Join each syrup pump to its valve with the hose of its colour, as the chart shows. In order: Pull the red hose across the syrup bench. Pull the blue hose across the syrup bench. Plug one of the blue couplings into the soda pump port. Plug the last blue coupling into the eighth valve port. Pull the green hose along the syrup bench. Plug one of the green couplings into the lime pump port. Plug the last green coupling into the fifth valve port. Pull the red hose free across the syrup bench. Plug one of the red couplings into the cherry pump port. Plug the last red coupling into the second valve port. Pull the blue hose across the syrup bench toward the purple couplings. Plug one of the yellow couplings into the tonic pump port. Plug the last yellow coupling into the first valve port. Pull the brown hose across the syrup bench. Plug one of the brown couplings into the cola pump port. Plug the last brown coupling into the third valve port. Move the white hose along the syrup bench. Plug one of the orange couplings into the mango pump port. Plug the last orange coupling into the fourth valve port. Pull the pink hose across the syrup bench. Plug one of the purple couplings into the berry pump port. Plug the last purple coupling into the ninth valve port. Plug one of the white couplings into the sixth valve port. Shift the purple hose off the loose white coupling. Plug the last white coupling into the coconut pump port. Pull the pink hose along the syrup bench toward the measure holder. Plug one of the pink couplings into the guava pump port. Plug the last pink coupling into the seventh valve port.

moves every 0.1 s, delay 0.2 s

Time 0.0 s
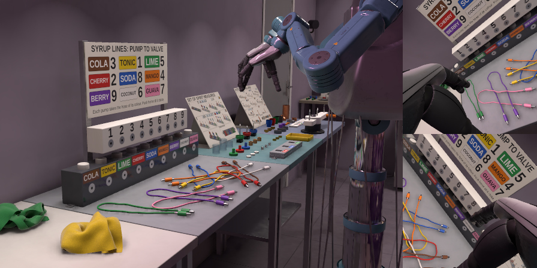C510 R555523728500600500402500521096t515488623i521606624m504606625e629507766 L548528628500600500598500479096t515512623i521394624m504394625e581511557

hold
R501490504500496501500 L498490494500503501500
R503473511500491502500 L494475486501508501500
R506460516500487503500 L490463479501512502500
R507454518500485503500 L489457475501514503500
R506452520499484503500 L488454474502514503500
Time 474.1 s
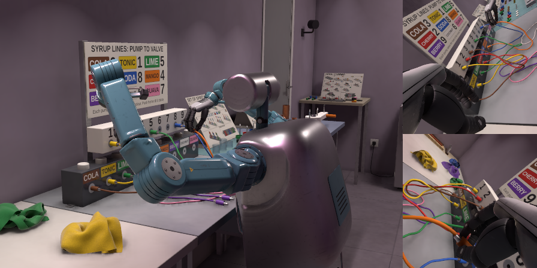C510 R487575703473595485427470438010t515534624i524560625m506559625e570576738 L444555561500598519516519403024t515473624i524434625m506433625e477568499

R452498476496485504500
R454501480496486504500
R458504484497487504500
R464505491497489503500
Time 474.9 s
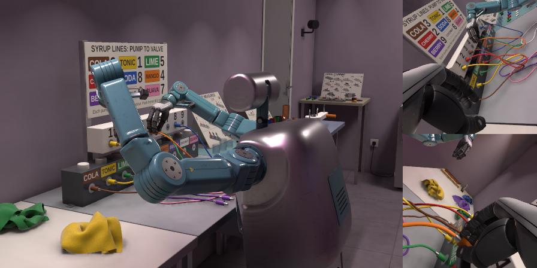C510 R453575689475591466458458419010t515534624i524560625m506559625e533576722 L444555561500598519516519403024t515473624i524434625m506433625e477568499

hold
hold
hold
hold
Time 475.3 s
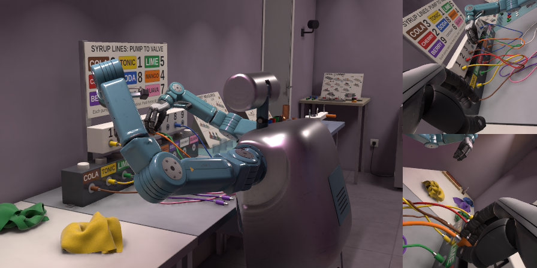C510 R453575689475590466459458419010t515534624i524560625m506559625e533576722 L444555561500598519516519403024t515473624i524434625m506433625e477568499

hold
hold
hold
hold
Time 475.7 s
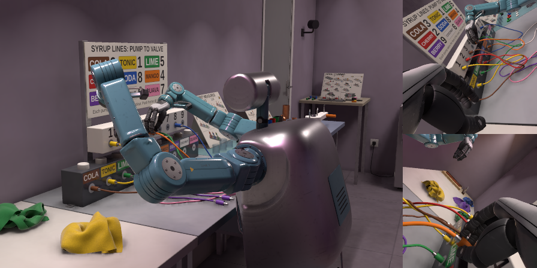C510 R453575689475591466459458419010t515534624i524560625m506559625e533576722 L444555561500598519516519403024t515473624i524434625m506433625e477568499

hold
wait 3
R499506506500497501500
R497512512500495501500
R494511512500496501500
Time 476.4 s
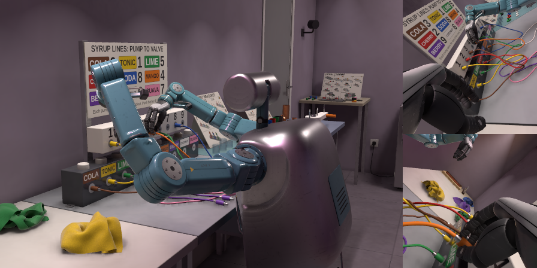C510 R453575690475590465461458418010t515534624i524560625m506559625e532576722 L444555561500598519516519403024t515473624i524434625m506433625e477568499

R493505508501498500500
R496501504501499500500
hold
hold
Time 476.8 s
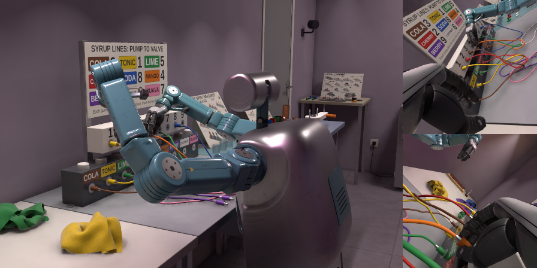C510 R450578693476590465464458417010t515534624i524560625m506559625e529575719 L444555561500598519516519403024t515473624i524434625m506433625e477568499

hold
hold
hold
hold
R499500500
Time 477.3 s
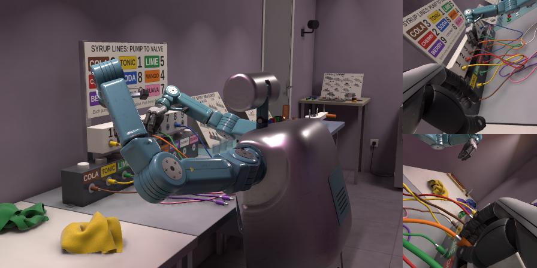C510 R450579693476590465464458416010t515534624i524560625m506559625e529575719 L444555561500598519516519403024t515473624i524434625m506433625e477568499

R498500501i497487495m500488495
R498500501
R498500501
R497499501
R496499501
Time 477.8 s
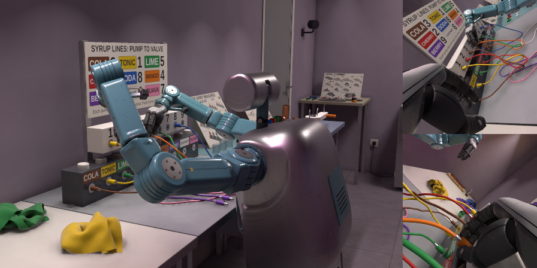C510 R450579694476590465464458416010t515534624i523560625m507559625e529575719 L444555561500598519516519403024t515473624i524434625m506433625e477568499

R497500501
hold
hold
hold
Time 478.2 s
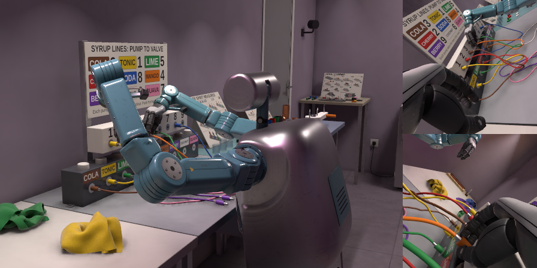C510 R449578694476590465465458416010t515534624i523560625m507559625e528574718 L444555561500598519516519403024t515473624i524434625m506433625e477568499

R499500501500500501500
R497500502
R496500503501500501500
R495500503501500501500
R495501504
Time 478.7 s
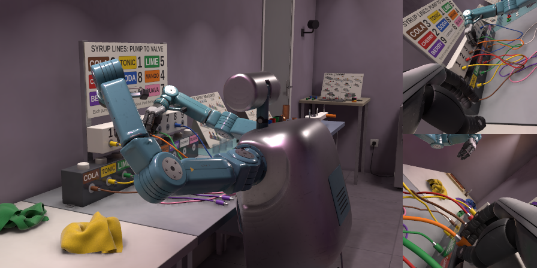C510 R448578694475590465465458416010t516535624i523560625m507559625e527574717 L444555561500598519516519403024t515473624i524434625m506433625e477568499

R495501504
R495501504
R494501504
hold
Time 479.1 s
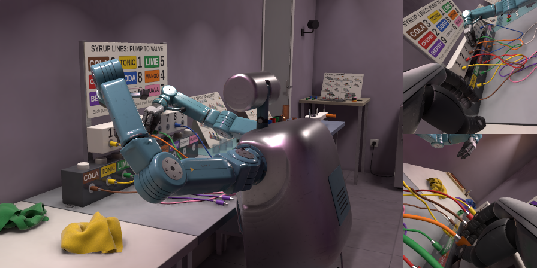C510 R447578695475590465466458416010t516535624i523560625m507559625e526572715 L444555561500598519516519403024t515473624i524434625m506433625e477568499

Rt499525489m498486493
hold
hold
Rt497524489
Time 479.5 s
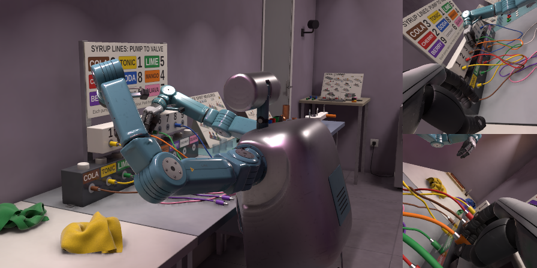C510 R446578696475590465466458416009t519535624i523560625m507559625e525572714 L444555561500598519516519403024t515473624i524434625m506433625e477568499

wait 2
R497501504
R496501505
R496502506t496524489
R495502507500501499500
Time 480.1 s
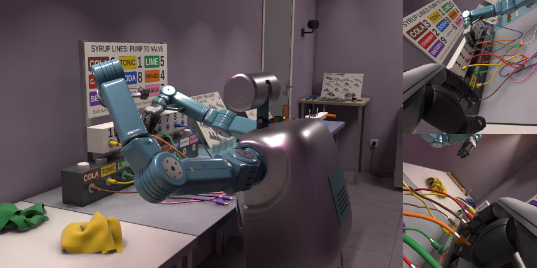C510 R446578696475590465466458416010t518535624i523560625m506559625e524571714 L444555561500598519516519403024t515473624i524434625m506433625e477568499

hold
Rt500525489i498487495
hold
hold
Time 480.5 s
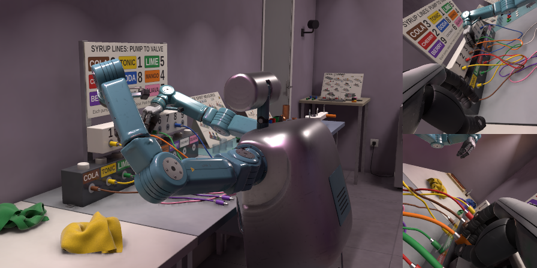C510 R445578696476590465466458416010t518536623i523561625m506560626e523570712 L444555561500598519516519403024t515473624i524434625m506433625e477568499

R499501503t500513496i499493498m500492497
R500501502t499500500i500499500m500499500
R501501500t500499500i500501500m500501500
R502499499t500499500i500501500m499501500
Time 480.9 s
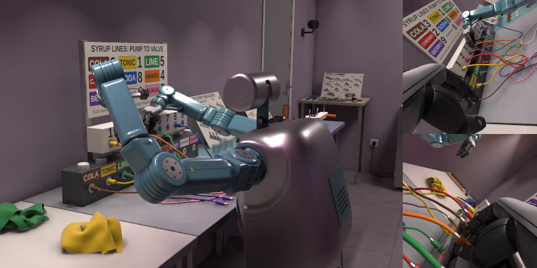C510 R445578696475590465466458416011t518535624i523561625m507561626e524570713 L444555561500598519516519403024t515473624i524434625m506433625e477568499

R506490497500500500500t500498499i500502499m500502499
R511479495t500498500i500502500m500502500e510493508
R521474495501503500500t499495500i500504500m500505499
R531476498501506498500t498495501
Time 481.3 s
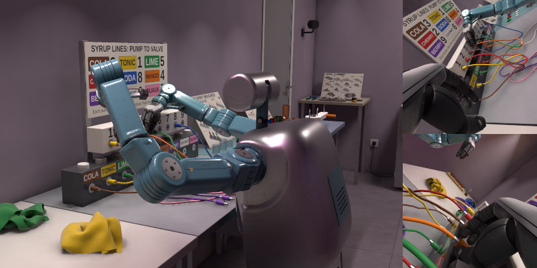C510 R448574695475590465465458416016t518532623i523564625m506563626e526570716 L444555561500598519516519403024t515473624i524434625m506433625e477568499

R541482507501509497500
R547488516502511496500
R550491521502513495500t499499500
R550492522502513494500e550500522
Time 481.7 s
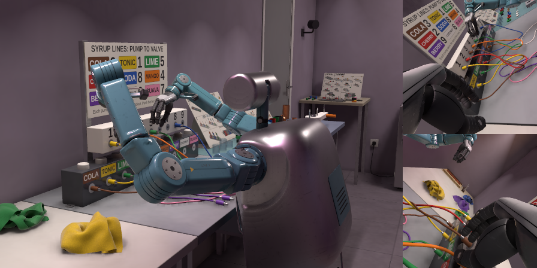C510 R464566698474592472453462420024t516528624i523567625m506567625e542571728 L444555561500598519516519403024t515473624i524434625m506433625e477568499

R549493522502513494500i501500500e550496518
R549492522502514494500
R549492522501514494500
R549490521501513495500
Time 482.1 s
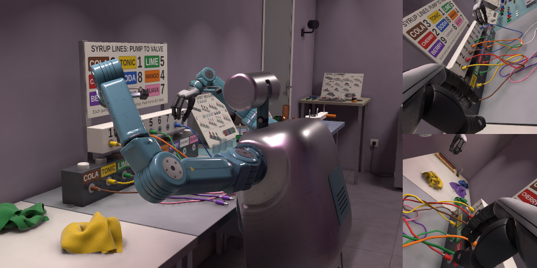C510 R485563708477595480435469430025t516527624i524567625m506567625e563571736 L444555561500598519516519403024t515473624i524434625m506433625e477568499

R549490521501513494500
R548490521501512494500
R548491521500511495500
R548491521500510495500
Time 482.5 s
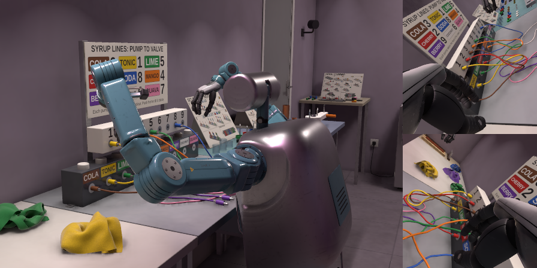C510 R506559717481597486421476444025t516527624i524567625m506567625e581570738 L444555561500598519516519403024t515473624i524434625m506433625e477568499

R544492519500508496500
R537494516500506497500
R521497509
R507499503500501499500
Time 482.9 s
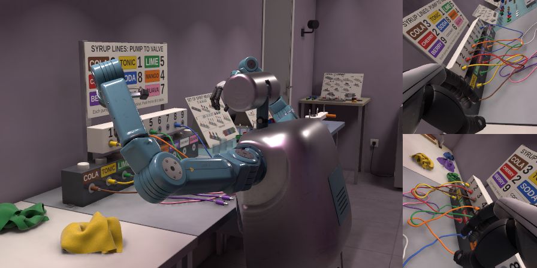C510 R525556726484598488413480455025t516527624i524567625m506567625e594570737 L444555561500598519516519403024t515473624i524434625m506433625e477568499

hold
hold
R500500500 Li500499500
Lt500504501i500494502m500504498
Lt500516502i498482503m499516486
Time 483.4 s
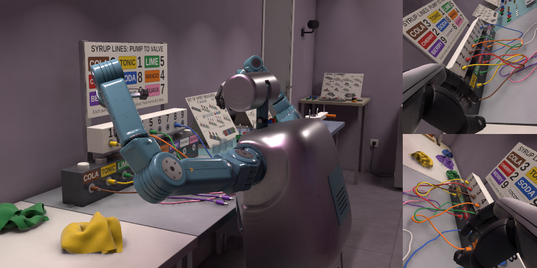C510 R527555726484598488413481456025t516527624i524567625m506567625e595570737 L444555561500598519516519403024t515473624i524434625m506433625e477568499

Lt500525501i496474501m499521470
Lt500533498i494472498m500517459
Lt500525497i495478496m501507466
Lt500515497i495488496m501502483
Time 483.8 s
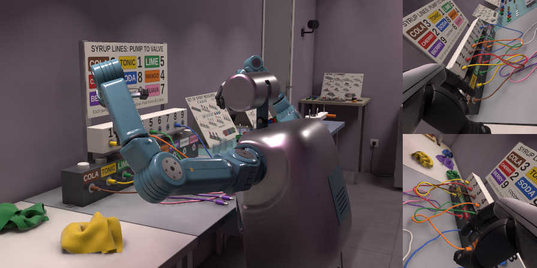C510 R527555726484598488413481455025t516527624i524567625m506567625e595570737 L444555561500598519516519403051t515497626i520407627m505455594e477568499

Li497495498m500501494
Lm500500497
B500499500
B494496500
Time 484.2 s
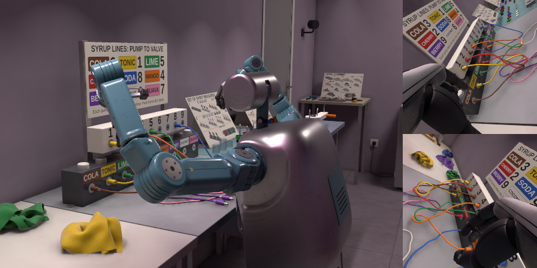C510 R527555726484598488413481455025t516527624i524567625m506567625e595570737 L444555561500598519516519403071t515512623i515394624m506457576e477568499

B483490500
B471482500
B461476500
B455472500
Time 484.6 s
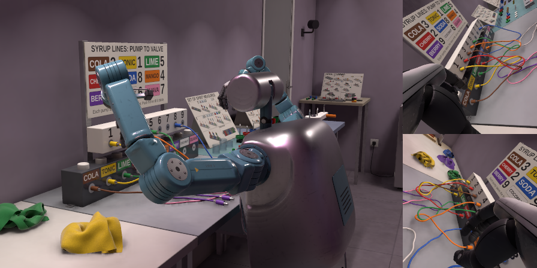C510 R534555727485598488413481455025t516527624i524567625m506567625e603570738 L451555562500598519516519403072t515512623i515394624m506457575e485568499

B454472500
B458475500
B467480500
B480488500
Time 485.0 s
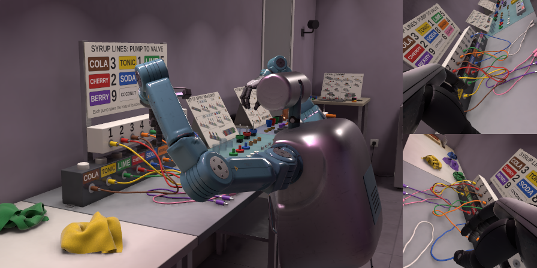C510 R558555729484598488413481455025t516527624i524567625m506567625e626570739 L475555564500598519516519403072t515512623i515394624m506457575e508568501

hold
hold
hold
hold
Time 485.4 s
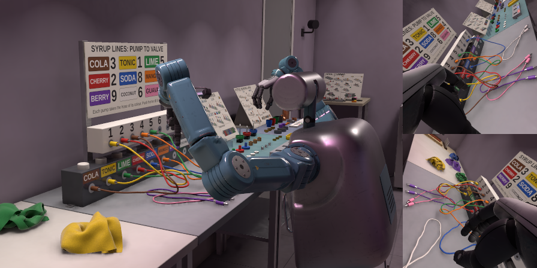C510 R564555729484598488413481455025t516527624i524567625m506567625e632570740 L480555564500598519516519403072t515512623i515394624m506457575e514568502

hold
hold
hold
hold
hold
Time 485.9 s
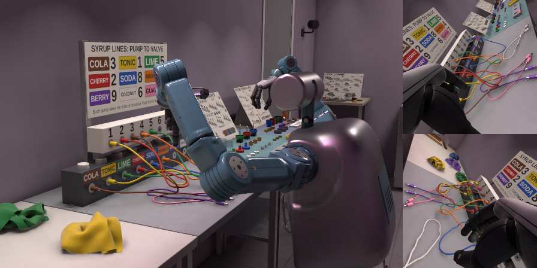C510 R564555729485598488413481455025t516527624i524567625m506567625e631570740 L480555564500598519516519403072t515512623i515394624m506457575e514568502

R492509488500497500500t500504500i500496500m500496500 L502510513500502500500t500489502i500511502
R483519475501494499500 L504521527499504501500t500484501i500516501
R476526466502491499500t500504500i500496500m500496500 L504529536498506501500t500485498i500515497
R474529462502489499500t499504500i500495500m500496500 L505531540498508501500t500489493i500512490
R473530461502487500500t499504500m500496500 L506533541498510501500t500490486i500512483
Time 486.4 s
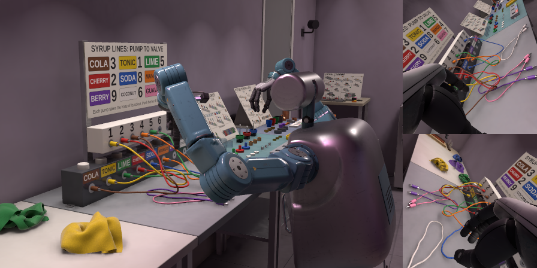C510 R559561722486598488415482450018t516530624i524563625m506564625e630572740 L482561572500598518512518402052t515500624i515408625m506457574e513570502

R473530461502485500500t500504500i500495500m500496500 L506533541498511501500t501490485i501510486
R473531461502484500500t500504500i500496500m500495500e474506503 L505533542498511502500t501490489i501510493
R473531461503483500500t500502500i499499500m500499500e469506502 L505534542497511502500t501488495i501510499
R474530461503483500500t501511497i498495498m500495498e463507500 L506534542497512503500t501490498i502512500e481503523
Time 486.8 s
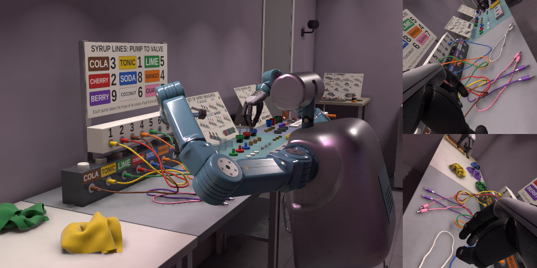C510 R548573706489599489427485433009t515535624i524558625m506559625e621574741 L484575589501599514497514401031t516486610i516424608m506457574e506572508

R473530460503483500500t500502500i499498500m500499500e459509498 L506533541498513503500t501489499i501505499
R474529460503482500500t501509496i499495498m500495498 L506532542498512503500i501505500
R474529460503482500500t499496501i501502501m500501501 L505532542498512503500i500502500
R473530461503482501500i501502501 L505532542498513503500t499506499i500504499
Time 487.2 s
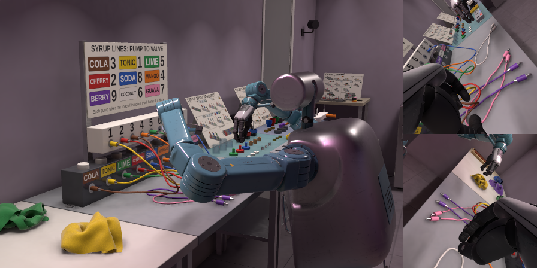C510 R537587689493599492446489416000t516541623i523554625m506555624e603578740 L486589607499600510479509403012t517473606i518434608m506457574e498574520

R473529460503482501500 L506531542499513503500t500504500i500501500
R473528460503482502500t500498501e455510481 L506530540499512503500t500499500
R474528461503482502500e457509478 L505528536499511503500t500497500i500503499m500500499
R476527464503482502500e460510475 L504525527499510503500t500499500i499500500m500499500
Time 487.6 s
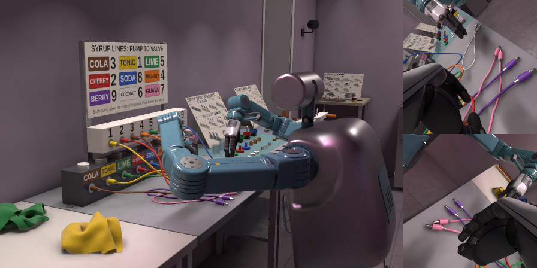C510 R525599671494600495471493405003t515538624i524556626m506556625e583583733 L488603625497600507460505408012t517474606i518437608m506457574e490578536

R479525467503483502500e464510474 L503521518499508503500t500499500i500501500
R483523474502485502500e473509478 L502513509500505502500t501498500i500499500m500500501
R489521482501488502500 Li500499500
R494512491501493502500 Lt500499500
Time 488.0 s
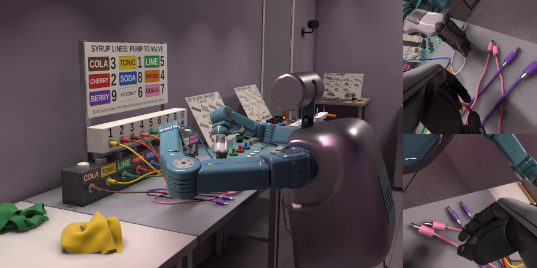C510 R516610657493600498497497400003t515538624i524556626m506556625e567587723 L490613636494600506448501414009t517471606i518437608m506456574e488582546

hold
R500500500500500500500
hold
hold
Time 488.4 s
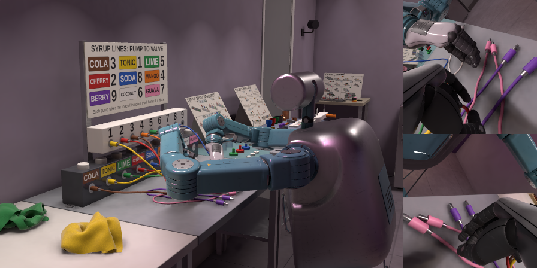C510 R513615653491600498506498400003t515538624i524556626m506556625e565588720 L490613636493600506448502415008t518470606i518437608m506457575e488582546

R501502500
R502504499
R502505499
R502505499
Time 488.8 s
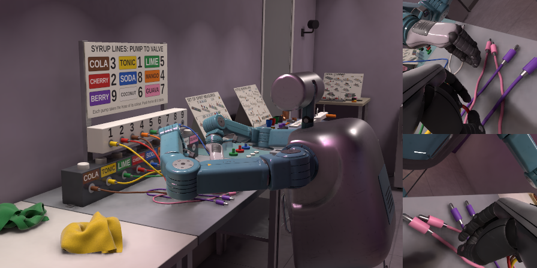C510 R514616653491600498505498400003t515538624i524556626m506556625e565589721 L490613636493600506448502415008t517470606i518437608m506457575e488582546

R501505499
R501506499
R501506499
R501506499
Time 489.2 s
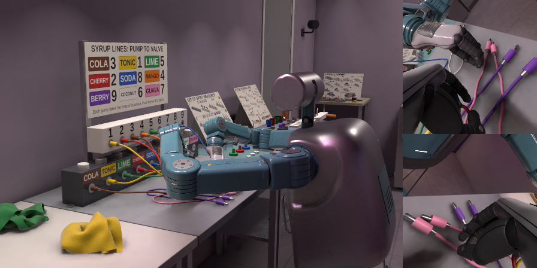C510 R514618653492600498505498400003t515538624i524556626m506556625e566590721 L490613636494600506448502415008t517470606i518437608m506457575e488582546

R501505500
R500505500
R500506500
R500506500
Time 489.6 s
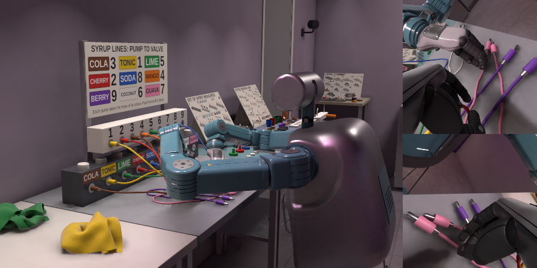C510 R515620652491600498505498400003t515538624i524556626m506556625e566592721 L490613636493600506448502415008t517470606i518437608m506457575e488582546

R500505500
R500505500
R500505500
R500504500
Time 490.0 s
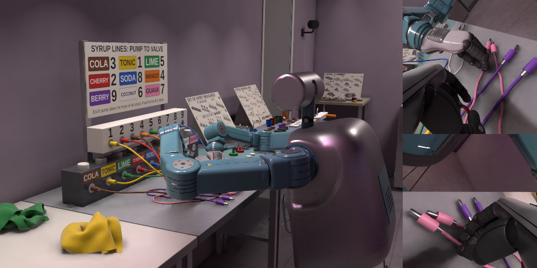C510 R515623652492600498505498400003t515538624i524556626m506556625e567593721 L490613636493600506448502415008t517470606i518437608m506457575e488582546

hold
R500502500
hold
R500500500
hold
Ri500501500
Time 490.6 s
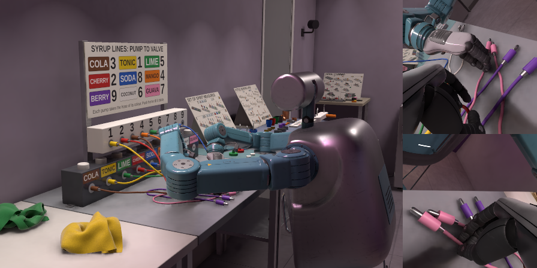C510 R515623652492600498505498400003t515538624i524555625m506556625e567593721 L490613636494600506448502415008t517470606i518437608m506457575e488582546

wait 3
R499500501 L503514502
L506528504
L505532503
L503527501
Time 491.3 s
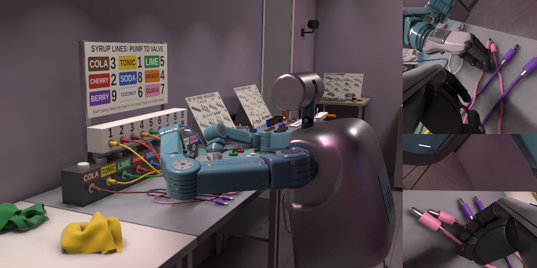C510 R515623652492600498505498400004t515538624i524556625m506556625e567593721 L491617636493600506448502415008t517470606i518437608m506457575e488584546

L501519500
L500512500
hold
L500504500
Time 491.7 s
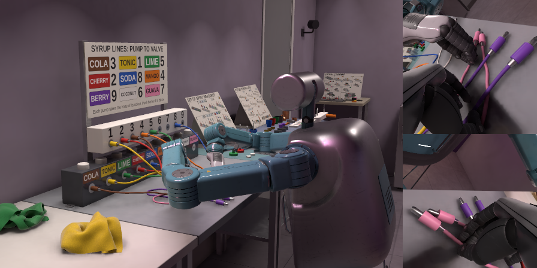C510 R514623652492600498505498400004t515538624i524556625m506556625e567593721 L492627637494600506448502415008t517470606i518437608m506457575e489589545

hold
Lt500500501
Lt500501501i500503500
Li500505500
